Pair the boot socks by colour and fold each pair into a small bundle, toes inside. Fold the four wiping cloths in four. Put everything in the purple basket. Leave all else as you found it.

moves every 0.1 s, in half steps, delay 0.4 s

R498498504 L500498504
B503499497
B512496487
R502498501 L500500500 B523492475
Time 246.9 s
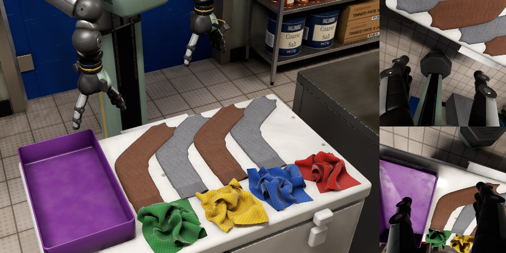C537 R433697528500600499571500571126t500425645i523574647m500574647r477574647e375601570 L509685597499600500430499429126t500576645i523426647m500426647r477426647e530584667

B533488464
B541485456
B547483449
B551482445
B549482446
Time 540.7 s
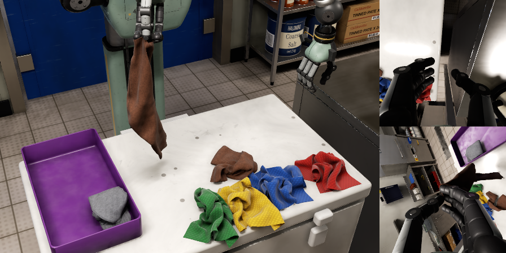C537 R475619496497567426504574567000t500494643i523503644m500511647r477503645e407559568 L597693566500600500590500543034t500526645i523475647m500475647r477475647e590601637

R490508460
R490510460500496500500
R489514462e497524469
R490514466e492528465
R490512470498498499500e493524469
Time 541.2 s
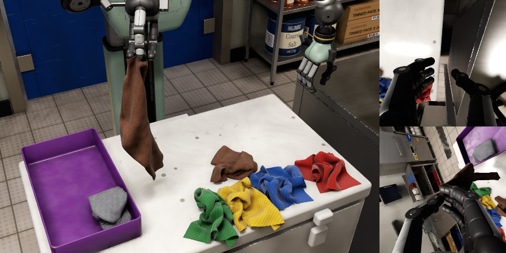C537 R472622480499567426501574567000t500494643i523503644m500511647r477503645e406563562 L597693565500600500590500543034t500526645i523475647m500475647r477475647e590601637

R490512477498496499500e495516481
R489512479
R490512481500496500500
R493512484
R494514487500498500500e495520479
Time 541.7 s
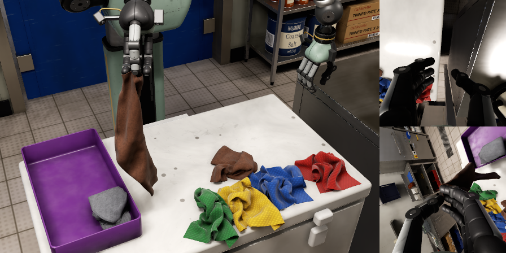C537 R470626469500567426499574567000t500494643i523503644m500511647r477503645e403569554 L597693565500600500590500543034t500526645i523475647m500475647r477475647e590601637

R494514489500498500500e492524476
R493514491500496500500e491520479
R494512493e495514485
R494514498500498500500
R497514501500498500500
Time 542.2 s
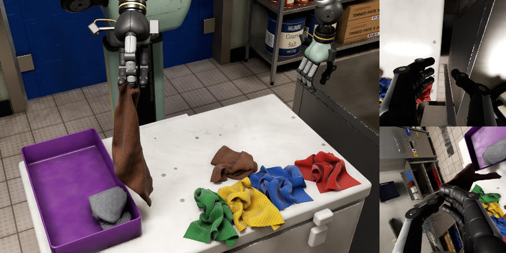C537 R469630464502567426497574567000t500494643i523503644m500511647r477503645e401573550 L597693566500600500590500543034t500526645i523475647m500475647r477475647e590601637

R496514505
R496516511
R494516515
R492514521
R493516525
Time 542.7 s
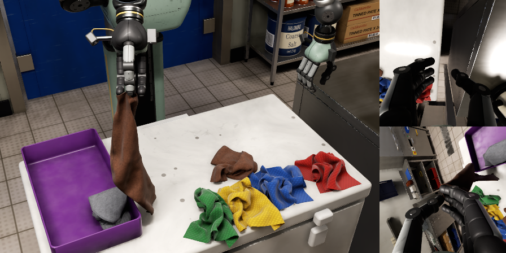C537 R468634462504567426496574567000t500494643i523503644m500511647r477503645e399575548 L597693565500600500590500543034t500526645i523475647m500475647r477475647e590601637

R494516528
R493518529
R492522531
R492524531502502501500
R493526534504504500500
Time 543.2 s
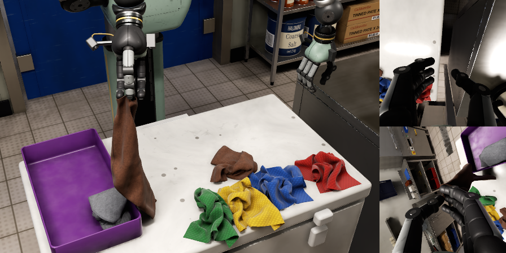C537 R467638467504567426496574567000t500494643i523503644m500511647r477503645e397576547 L597693565500600500590500543034t500526645i523475647m500475647r477475647e590601637

R495526535504504500500
R495528536502504501500e513498501
R495530541502504501500e516494504
R493532545503506499500e517490506
R494532543504504500500e518492505
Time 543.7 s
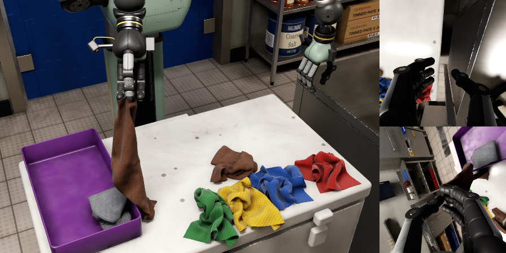C537 R466645475503568427497573568000t500494643i523503644m500511647r477503645e396577547 L597693565500600500590500543034t500526645i523475647m500475647r477475647e590601637

R495534545504504501500
R495532545502504501500
R496532544503504499500
R496530544504504500500
R498528544504504501500
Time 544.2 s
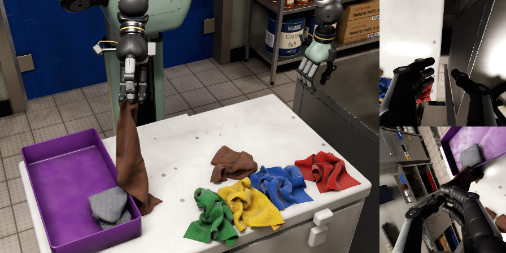C537 R465654485500570429500571570000t500494643i523503644m500511647r477503645e398575549 L597693566500600500590500543034t500526645i523475647m500475647r477475647e590601637

R498526544502506501500
R501526543503508499500e541488511
R500526545504512500500e552478522
R499520547504514500500e552484520
R501520548504516500500e549494512
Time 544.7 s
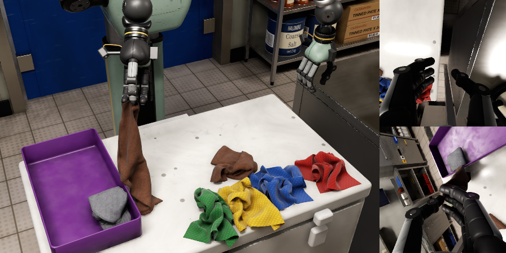C537 R464663498497572430502570572000t500494643i523503644m500511647r477503645e405574548 L597693565500600500590500543034t500526645i523475647m500475647r477475647e590601637

R502522550504516500500e552494516
R503520548503514499500e549494517
R503518548503514499500e551490524
R502520550504516500500e553488529
R505520549504516500500e551494524
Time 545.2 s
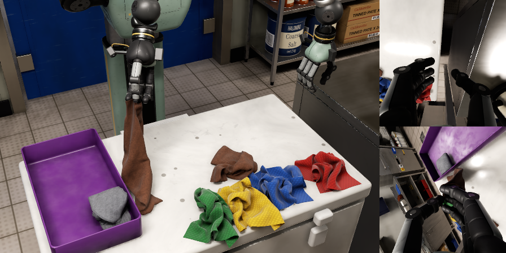C537 R465669509490574433510567573000t500494643i523503644m500511647r477503645e416571553 L597693566500600500590500543034t500526645i523475647m500475647r477475647e590601637

R508520546504514500500
R509522544505514498500
R509522542505516498500
R510524536504516500500e547508518
R512526535504514500500e551502528
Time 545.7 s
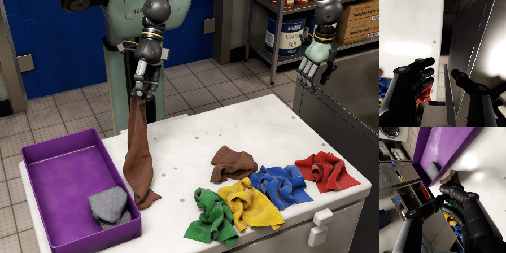C537 R467675522481576438521565573000t500494643i523503644m500511647r477503645e429568560 L597693566500600500590500543034t500526645i523475647m500475647r477475647e590601637

R516526532503516499500e549510519
R517526528503518497500e540522501
R518532524503516497500e537528493
R519536522504518495500e540532492
R519538522504518495500m500491497
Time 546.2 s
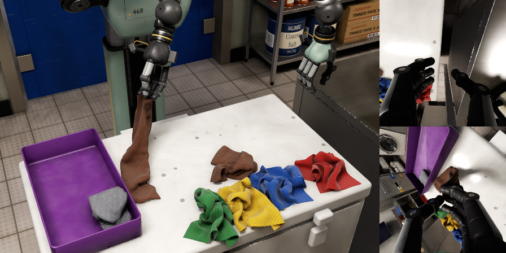C537 R470682533474579444532562572000t500494643i523503644m500511647r477503645e441570564 L597693565500600500590500543034t500526645i523475647m500475647r477475647e590601637

R521538523505518498500
R524538522505518498500
R524538522503516497500
R522538521504516495500e530544484
R522538521504518495500e527546480
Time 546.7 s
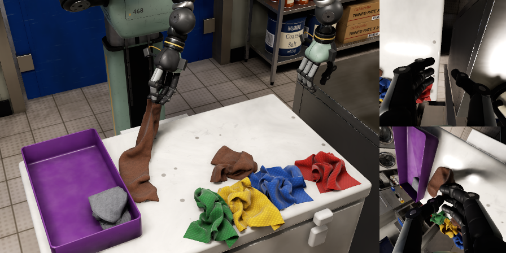C537 R476691539467581451545559567000t500494643i523503644m500511647r477503645e452577563 L597693565500600500590500543034t500526645i523475647m500475647r477475647e590601637

R522536521503516497500e528540489
R521534523503512497500
R522534526504506495500
R524534526504502495500
R524532526503500497500
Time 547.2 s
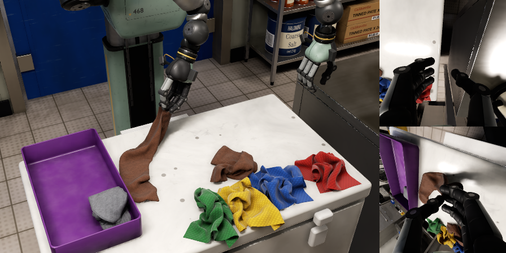C537 R483703546462584461558554560000t500494643i523503644m500511647r477503645e462590559 L597693566500600500590500543034t500526645i523475647m500475647r477475647e590601637

R524532526503500497500
R525530525502500494500
R521528523502500494500
R517524522503500497500e514530497
R513520516503500497500e509534488
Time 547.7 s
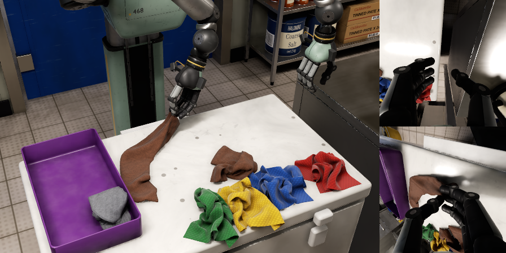C537 R489712552462586466562551559000t500494643i523503644m500511647r477503645e468596560 L597693566500600500590500543034t500526645i523475647m500475647r477475647e590601637

R510516513e506528490
R506514511501500498500
R506512511501500498500
R505510508501500498500
hold
